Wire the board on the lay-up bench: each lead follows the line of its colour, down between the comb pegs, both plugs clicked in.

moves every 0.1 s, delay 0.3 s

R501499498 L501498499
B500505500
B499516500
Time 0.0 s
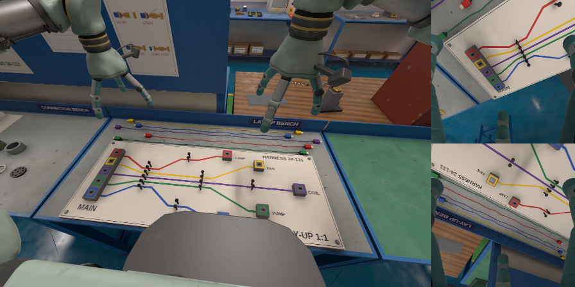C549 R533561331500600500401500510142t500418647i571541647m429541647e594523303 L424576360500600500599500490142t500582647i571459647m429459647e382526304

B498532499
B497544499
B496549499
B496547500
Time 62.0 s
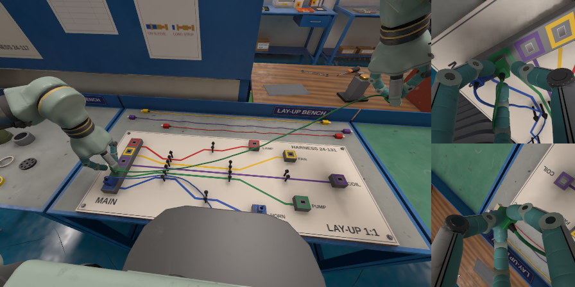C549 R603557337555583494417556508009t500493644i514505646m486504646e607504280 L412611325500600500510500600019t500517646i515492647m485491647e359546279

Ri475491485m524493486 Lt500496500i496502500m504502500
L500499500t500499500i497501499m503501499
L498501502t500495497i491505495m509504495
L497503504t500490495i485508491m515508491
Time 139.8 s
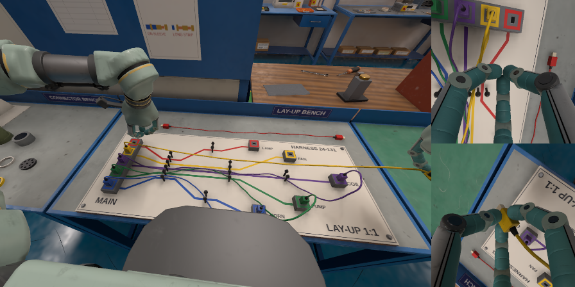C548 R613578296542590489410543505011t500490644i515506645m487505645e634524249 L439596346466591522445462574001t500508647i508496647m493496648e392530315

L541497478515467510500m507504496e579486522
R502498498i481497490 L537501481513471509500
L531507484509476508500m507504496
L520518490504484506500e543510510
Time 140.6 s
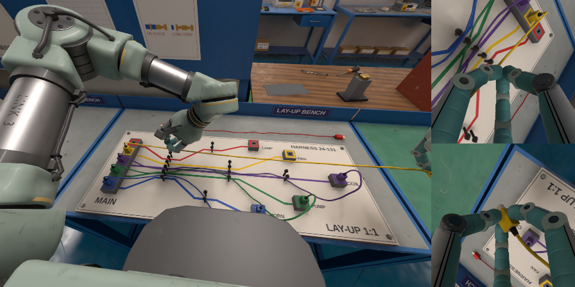C548 R614578296542590489410543506011t500490644i515506645m487505645e633524248 L461599335437576514427435521000t500507647i507496647m494496648e432528329

R491499500 L500536501492495501500t500488494i485508491m516510490
R490499503502500499500 L499533500495496501500t500485492i482511488m520512487
R490498509504500499500 L499529500498497500500
R495497524506500495500 L500521500502498499500
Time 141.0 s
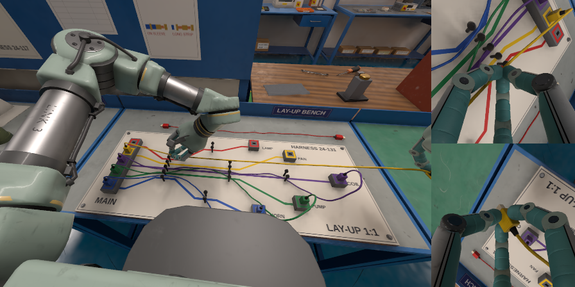C549 R613578296543590489410543506011t500490644i515506645m487505645e633523249 L461611335435576503427436523000t500506647i506496647m494496648e436538331

R500497539506500492500e485486532 L501514500505498499500
R504497551504500489500 L502508501506498499500
R504498555502500489500 L502506501507498499500
R505505547501499492500 L502506500507497498500
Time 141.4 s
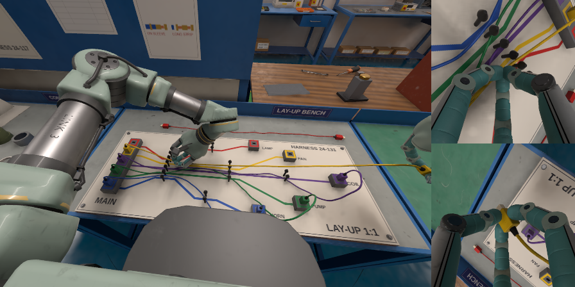C548 R611577303546588493412547508011t500490644i515506645m487505645e631521255 L461620336435576501426436520000t500506647i506497647m495497648e436545332

R506514534 L502506499508496498500
R508527518 L502505498507496499500
R510537506501500499500 L501503498505496499500
R511545500
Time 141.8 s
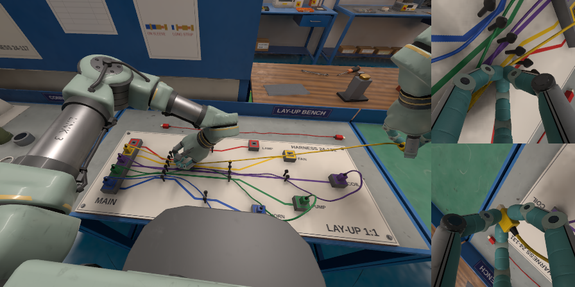C549 R613579319555583494417555508011t500490644i515506645m487505645e625518267 L463622336436576505425436513000t500506647i506497647m495497648e437547332

R510549498
R507548500500500500500 L499500499
R502543502
R493532508
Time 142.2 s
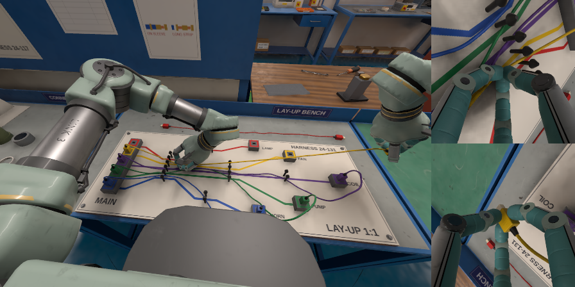C549 R617593321556583495417556508011t500490644i515506645m487505645e626527270 L463623336436577506424436508000t500506647i506497647m495497648e437548332

R485520513
R481510515 L499499499
R482505513
Rm520498490
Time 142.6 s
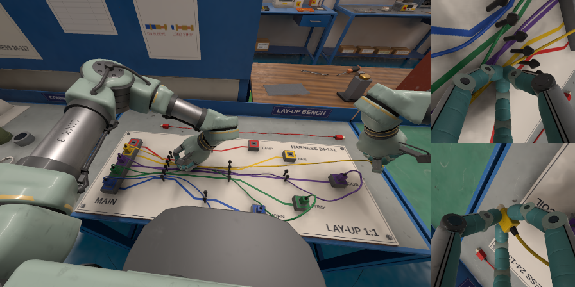C549 R616605323556583495417556508011t500489644i515506645m487505645e626534275 L463624336436577506424436508000t500506647i506497647m495497648e437548332

R494500503
hold
hold
hold
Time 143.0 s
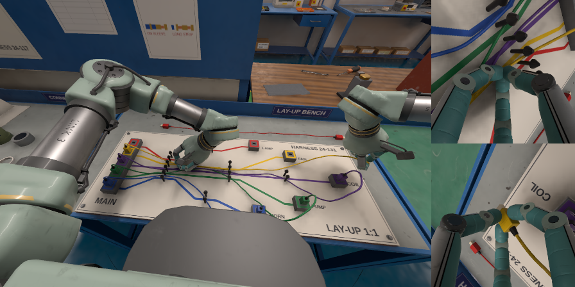C549 R612607326556583495417556508011t500489644i515506645m487505645e623534280 L463624336436577506424436508000t500506647i506497647m495497648e437548332

hold
R498497499
hold
Ri481497491
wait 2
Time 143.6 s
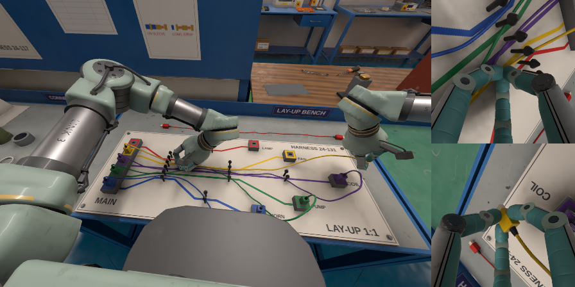C549 R612607327555583495417556508011t500489644i515506645m487505645e623534280 L463624336436577506424436508000t500506647i506497647m495497648e437548332

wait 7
Rm520497490
hold
R496498500498497502500 L499493499
R492497502496492506500 L498481499500501500500
R486496505492485511500 L495467500501502500500
R481495508489479515500 L490456501501503500500
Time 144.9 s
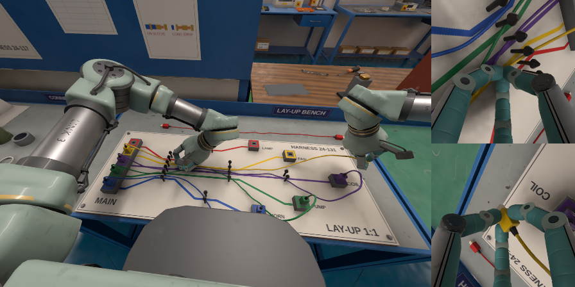C549 R611607327555583495417555508011t500489644i515506645m487505645e623534280 L463623336436577506424436508000t500506647i506497647m495497648e437548332

R477494509486475518500 L477457503500505500500
R475494510485472520500 L460466507500507500500
R474494511484472521500 L444479510500508500500t500488494i486508491m515509490
R474495511484471521500 L434490513500509500500t500495498i495503497m506504496
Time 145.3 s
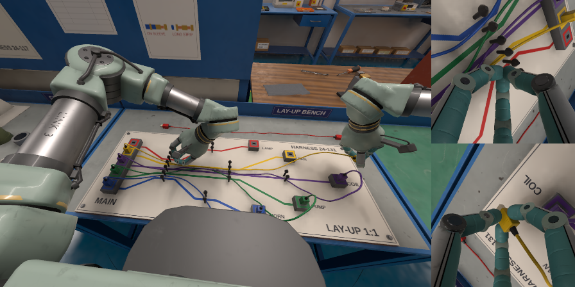C549 R606606329544590495411542485011t500489644i515506645m487505645e623534279 L460612337436577509424436509000t500506647i506497647m495497648e433538331

R474495511485472521500 L438503511500508500500t500496497i496503497m505503496
R474495511485472521500 L452518509500506501500t500496497i496502497
R474495511485472521500 L470531505i495503497
R475496511485471521500 L485538502
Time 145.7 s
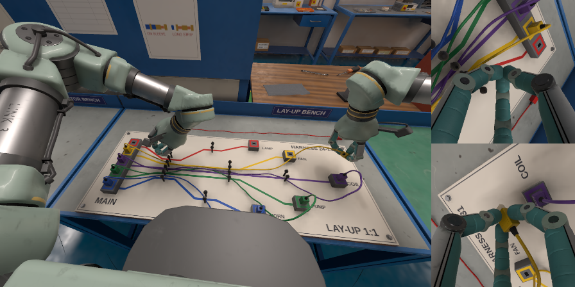C549 R597605333524596488414515451011t500489644i515506645m487505645e622534282 L442607341438577514425436517000t500507647i507496647m494496648e415531326

R473496511485471521500 L494537501500501500500m507504497
R471497511485471521500 L497531500t500491496i489506494m512507493
R467497511484472520500 L498521499t500486493i483509489m518511488
R465498511484472520500 Lt500485492i482510488m519511487
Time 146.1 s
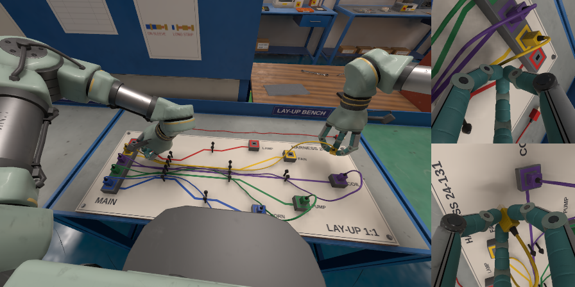C549 R589604336506597476434486426011t500489644i515506645m487505645e617534288 L434618342437576516426435519000t500507647i507496647m494496648e410539326

R463499511485472520500 L499493500t500485492m519512487
R462500511485471521500 L501471502
R462504513487475519500 L504452503
R465513517490481514500 L505441503
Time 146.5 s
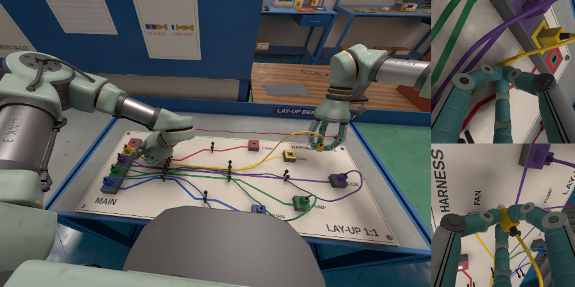C549 R578604340495591459466459415011t500489644i515506645m487505645e606535299 L434623342438576516426435520000t500506647i506497646m495496647e410543326

R473519516494489508500 L504449502
R484522511 L502467501
R493517504 L500485500t500486492m518511487
L500495499t500492496i490505494m511506493
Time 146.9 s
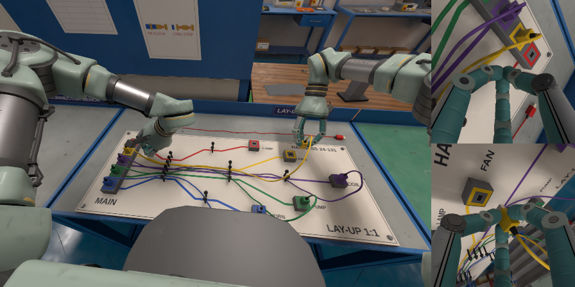C549 R566607345490583445495445417011t500489644i515506645m487505645e590540310 L435607344438577517426436519000t500506647i506497647m495496648e410530323

R500503499 Lt500497498i495502498m505503497
hold
Li495502497
hold
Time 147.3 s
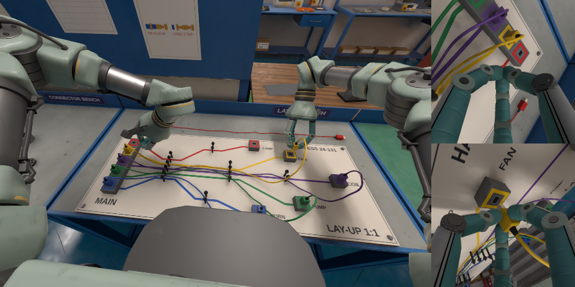C549 R564611346491583445497444417011t500489644i515506645m487505645e587543312 L435604344438577516426436520000t500506647i507496647m495496648e409528322

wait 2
R500499497
hold
R500500497
hold
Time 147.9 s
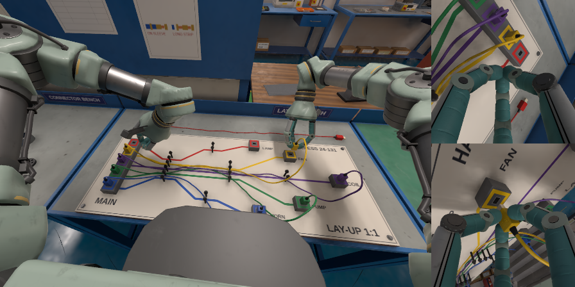C549 R564612346491583445497444417011t500489644i515506645m487505645e587544312 L435604344438576516426436519000t500507647i507496647m494496648e410528322

R500499498
Li495502497
Lm505503496
R500499498t500503498i477495487m523495487
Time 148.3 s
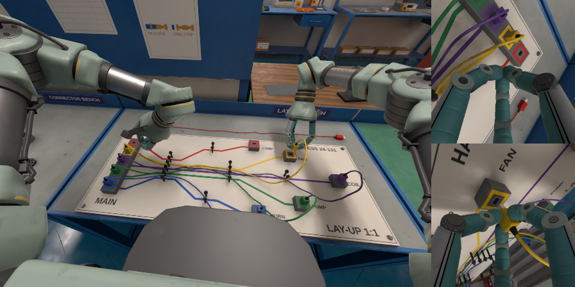C549 R565612346491583445497444417011t500489644i515506645m487505645e588544312 L435604344438576516426436519000t500507647i507496647m494496648e410528322

R500502498500501500500t500505497i475494485m524494485
R501506498500502500500m525494485 Lt500497498
R500508497i476495486
R499507497i476495487m524495486
R497506496t500503499
R497505495
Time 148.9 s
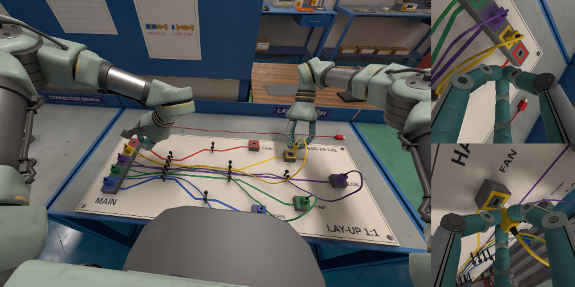C549 R565613346490583445496444417010t500491643i515506645m487505645e588545312 L435604344438576516426436519000t500507647i507496646m494495647e410528323

R498505496
R499505497
R500506499
R500507498
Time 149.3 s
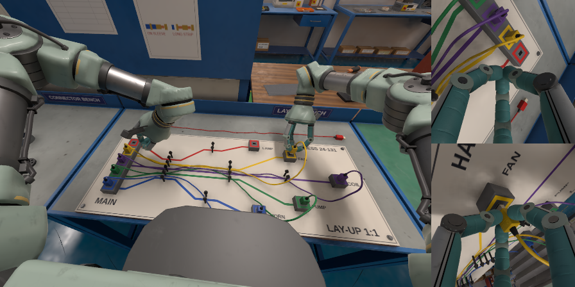C549 R564616345490583445495444417010t500491644i515506645m487505645e589546312 L435604344438576516426436519000t500507646i507496646m494495647e410528322

R500507498
R500505498500500500500
R500502498
R500500498t500502499 Li496503498
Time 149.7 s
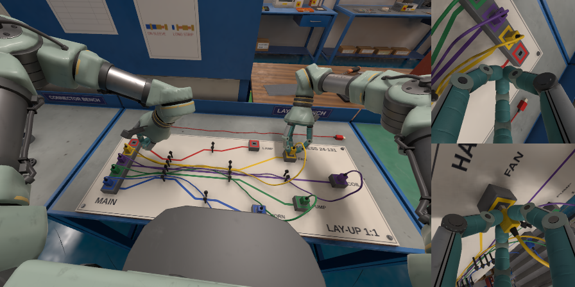C549 R564617346489583445495444417010t500491643i515506645m487506645e588547312 L435604344438576516426436519000t500507646i507496646m494495647e410528323

hold
hold
R500500498t500501499i483494491m519495490
R500499498i493499497m507499497 Lt500496498
R500497499504500500500t500499500i500501500m499500500
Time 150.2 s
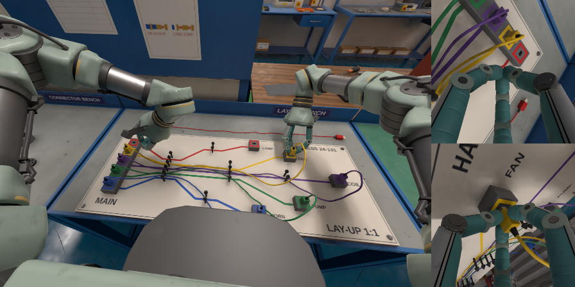C549 R564617346489583445495444417010t500491643i515506645m487506645e588547312 L435604344438576516426436519000t500507646i507496646m494496647e410528323

R500496499508500499500t500498500i501501500m498501500
R500492497516500497500t500497500i502502500m498501500
R500489495521500496500
R500486493527501495500m499501500
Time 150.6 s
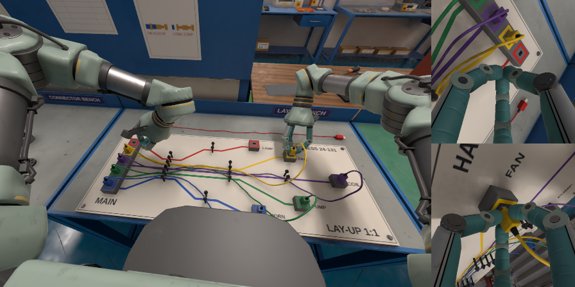C549 R564617346490584447495447416014t500490643i517507645m485506646e590546311 L435604344438576516426436520000t500507646i507496647m494496647e410528322

R499485491529501495500
R499487491529501495500t500497501i498499500m500501500
R498488491526501495500
R498491492520501496500t500497501
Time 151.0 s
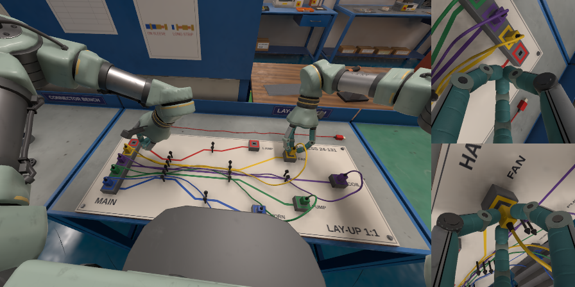C549 R564613345495597476492475403018t500488643i518508645m484507646e603541302 L435604344438576516426436519000t500507646i507496647m494496647e409528323

R498494494514501498500t500497501i500501500m499501500
R499497496508501499500t500496502i501502501m499502501
Rt500496502
Ri501502501
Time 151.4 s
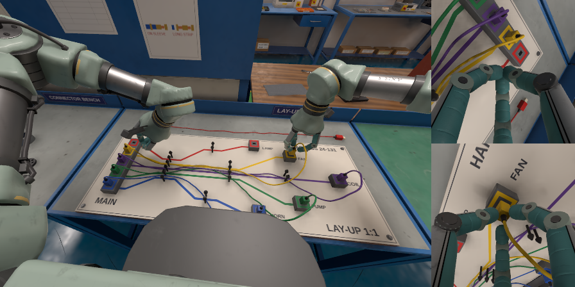C549 R564611343499600497491497400019t500484644i516507645m484508646e612539295 L435604344438576516426436519000t500507646i507496647m494496647e409528323

Rt500498501
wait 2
R499498499t500505500i496498500m504498500
R499498500
Rt500505500i496498500m504498500
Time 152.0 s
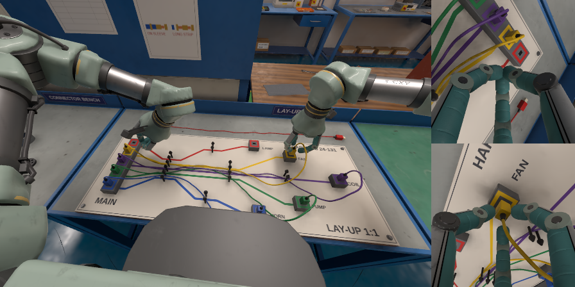C549 R564611343499600500490500400024t500480647i517510646m483510647e613539293 L435604344438576516426436519000t500507646i507496647m494496647e410528323

R500498500t500505500i496498500m505497500
Rt500505500i496498500
Ri496498500m504498500
R500500500t500502499i498498499m503498499
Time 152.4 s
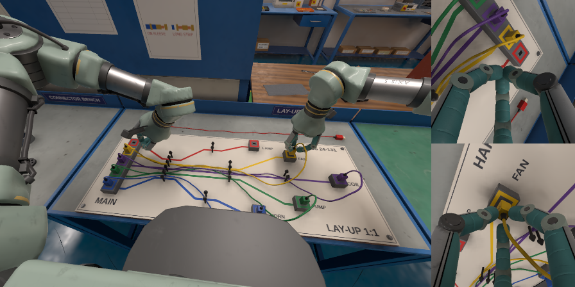C549 R564611343499600500490500400014t500486647i513508646m487507647e613539294 L435604344438576516426436519000t500507646i507496647m494496647e410528323

R499502500t500505497i493495495m508496495
R499505500t500509494i487492491m514492491
R499507500t500512493i482490489m517490489
R500510500
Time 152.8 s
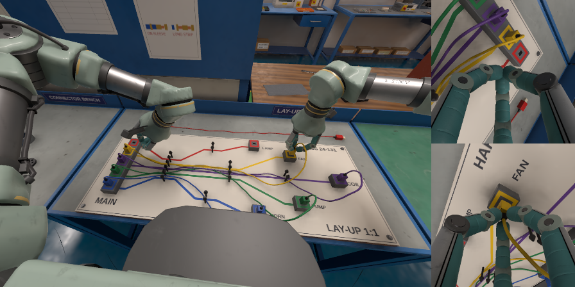C549 R564611344499600500490500400008t500490646i512507647m489506647e613539294 L435604344438576516426436519000t500507646i507496647m494496647e410528323

R500512501500500499500i482490490
R501514501
R501516502
hold
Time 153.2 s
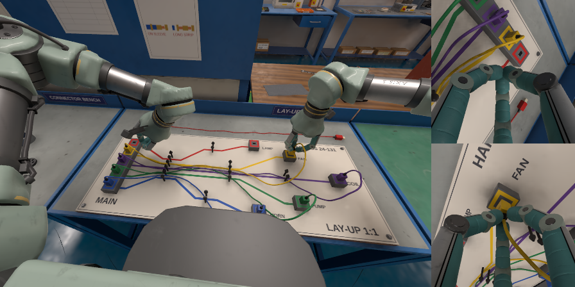C548 R564612344499600500490500400008t500491645i512507646m489506647e613540295 L435604344438576517426436519000t500507646i507496647m494496647e410528324

hold
R501512500
hold
hold
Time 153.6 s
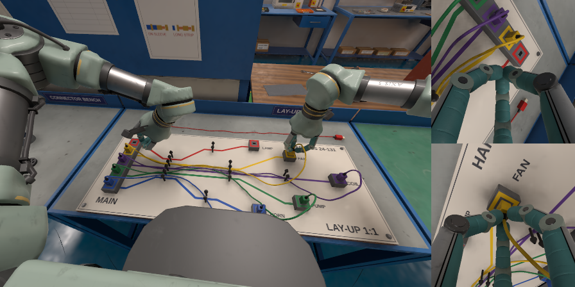C548 R564613345500600499490499400008t500492645i513507646m489506646e612540296 L435604345438576516426436519000t500507646i507496647m494496647e410528324

R501506499t500508496i484491491m515492491 L505492510500499502500t500498499i497502498m503502498
R501501499t500499499i493497496m505497496 L511485522501497503500t500506500i504498500m496497500
R501498499t500489501i504503499m495503499 L519481538501496506500t500515500i512493500m487493500
R501495501t500486501i508505500m491506500 L525483548502495507500t500517500i514492500m485491500
R501490507t500487502i509505501m490506501 L529491554502495509500t500512500m488493500
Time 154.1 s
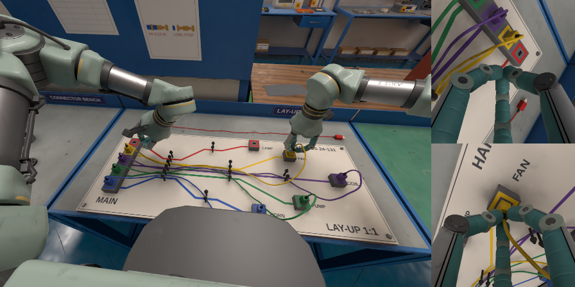C548 R564613344500600499490499400008t500491645i513507646m489506646e612540296 L436602347436576516427435519001t500508646i508496646m493495647e412527324

R501485513t500494501i506503501m493504501 L530500556502494509500t500505500m494497500
R503477520503505498500i502501501 L528513555502495509500t500501500i502499500
R505470525505510495500 L526523553502495508500
R509466524508516491500m501500500 L523531547502496507500t500499500
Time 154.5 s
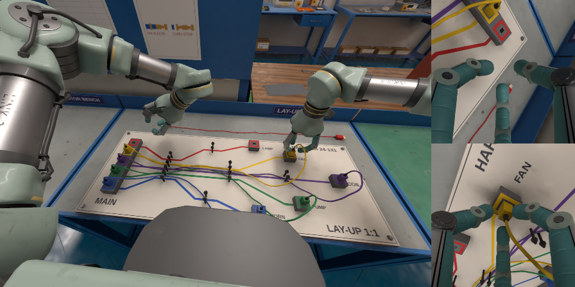C549 R564611346500600500490500400031t500477647i520512646m480512646e611539295 L444598363429569512432428513032t500525646i521488646m480487647e430526327

R512466522509521488500m501500500 L521535543502496506500
R517472518511525485500 L517534536502497506500i499500500m501501500
R523480517513528484500 L515530530502498505500
R529489517514530483500 L510522521502499504500
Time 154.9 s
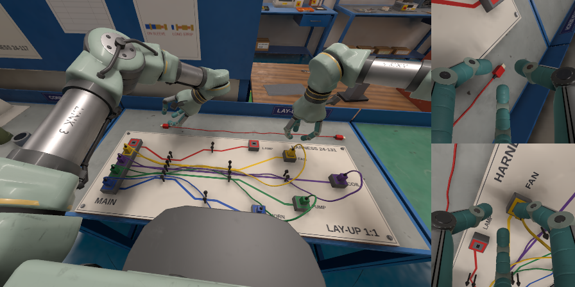C549 R567601354508599506476508403031t500476647i521512647m480512646e608532296 L453607380423563508438422508033t500524646i521488646m479487647e451540330

R532493517515531482500 L505512511
R533495517515532482500
R532496517515532481500
R532500517515532482500
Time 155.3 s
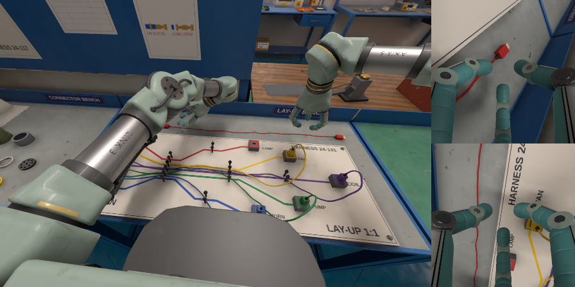C549 R577596360530595514449528418031t500476647i521512647m480512646e604528298 L457615388419559507442419505031t500524646i520488646m480488647e467556328

R532508517515532482500
R533520517514531482500
R534530518514531482500
R534537518514531481500
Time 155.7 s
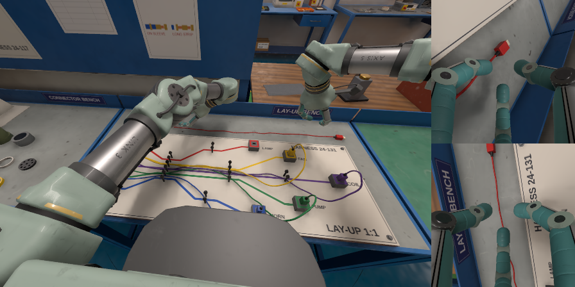C549 R589596366553584514433552447031t500476647i521512647m480512646e597528303 L457616389419558508442419505031t500524646i520488646m480488647e467557328

R533540518515532481500
R530538516514529483500
R525531513512524486500
R517521508508516490500
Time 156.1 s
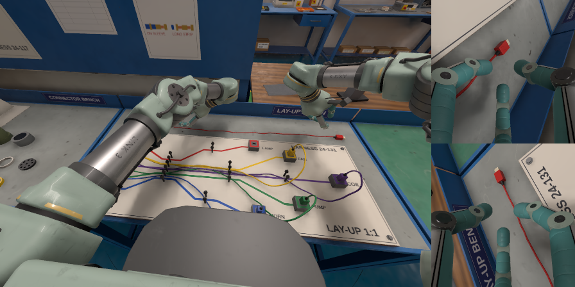C549 R601607372572569502432571482031t500476647i521512647m480512646e587539311 L457616389419558508442419505031t500524646i520488646m480488647e467557328

R509510503
hold
hold
R499498498501500500500
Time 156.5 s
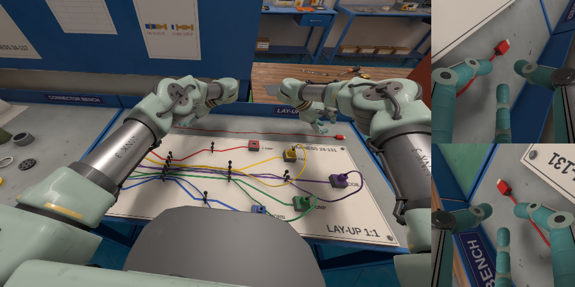C549 R608616375580559492441581504031t500476647i521512647m480512646e577553316 L457616389419558508442419505031t500524646i520488646m480488647e467557328

hold
hold
hold
hold
L498498496
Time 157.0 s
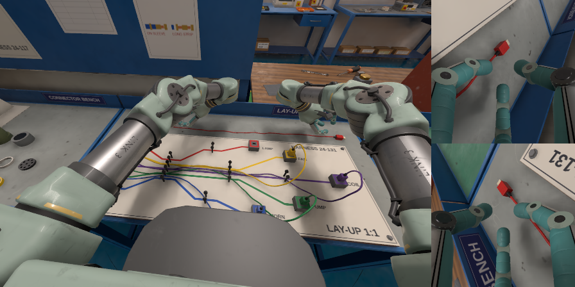C549 R608616376580559492441581506031t500476647i521512647m480512646e577553317 L457616389419558508442419505031t500524646i520488646m480488647e467557328

R499497498
L497498496
hold
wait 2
R509501497500501500500 L488502498
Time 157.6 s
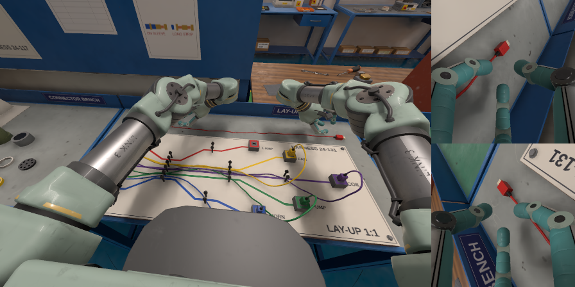C549 R608616376580559492441581506031t500476647i521512647m480512646e577553317 L457616388419558508442419505031t500524646i520488646m480488647e466556328

R521504495500503500500 L477505499
R535509492500504500500 L463509501
R542511490500505500500 L457512501
R540513490500505500500 L459514501499500499500
